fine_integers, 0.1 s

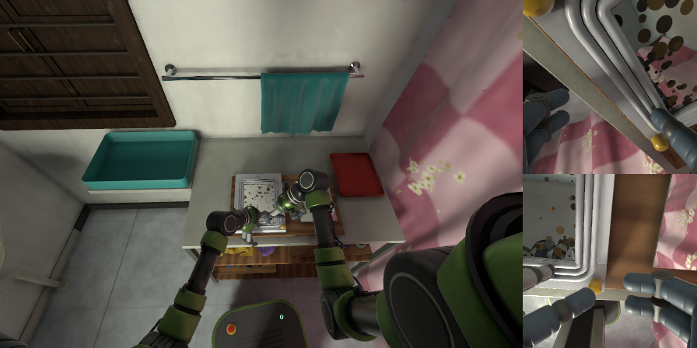R 440 -185 869, 0 -4 -100, 1 -100 4, 24, tips 0 -21 129, 12 20 131, -12 20 131. L 417 -74 829, -8 -31 -95, 65 -74 18, 80, tips 0 50 145, 12 -47 147, -12 -47 147. Base. Head -11 54. Camera 99 -13 1663, 57 -12 -81, -20 -98 0
43964,-18451,86922,31023,173,60,2393,0,-2110,12950,1152,2002,13068,-1151,1984,13084,41735,-7364,82934,26941,9704,-2703,7966,0,4951,14489,1151,-4726,14688,-1151,-4726,14688,0,0,0,-1997,9490

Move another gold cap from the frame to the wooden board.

41966,-16365,85650,31118,446,-30,2350,0,-2076,12951,1151,2057,13097,-1151,2053,13058,41546,-7196,81257,27200,9888,-2921,7967,0,4838,14540,1151,-4761,14688,-1152,-4761,14688,1,-4,-1,-2002,9494
